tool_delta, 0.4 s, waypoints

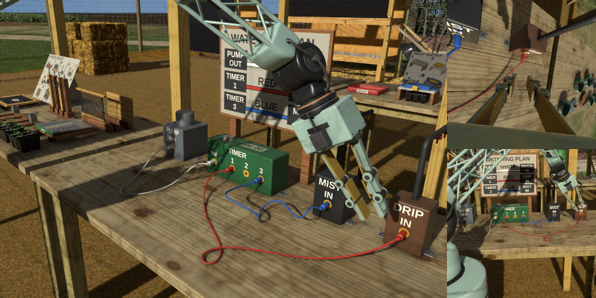R 324 399 738, 48 84 -23, 62 -51 -60, 32. Base. Camera 538, 0 34 94, 100 -1 0

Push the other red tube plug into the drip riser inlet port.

R471500479502498500500 B500500500
